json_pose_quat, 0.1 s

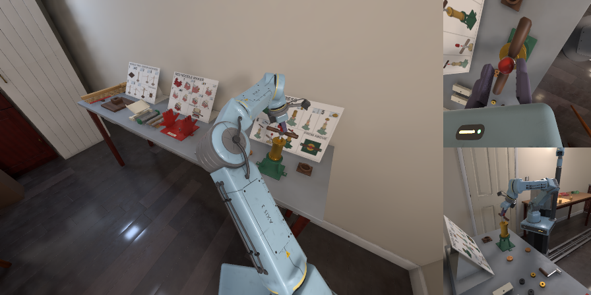R 603 7 269, 8 -45 -89, -98 -17 0, 36. Base. Camera 24 195 641, 75 9 -65, 12 -99 0
{"arm": {"position": [0.603, 0.007, 0.269], "rotation": [0.150, 0.745, -0.625, 0.179], "gripper": 0.036}, "base": [0.000, 0.000, 0.000]}

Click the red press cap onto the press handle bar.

{"arm": {"position": [0.601, 0.013, 0.295], "rotation": [0.151, 0.745, -0.625, 0.179]}}
